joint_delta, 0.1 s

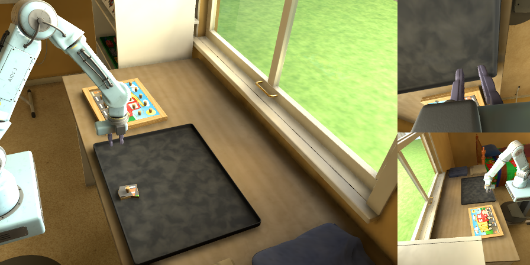R joints -35 34 -26 121 19 37 70, 474 110 847, -1 1 -100, -100 4 1, 25. Torso joints 469. Base. Camera 254 -912 1689, 37 70 -61, 91 -41 7

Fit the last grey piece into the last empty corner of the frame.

R571487508525500481435500 B500500500
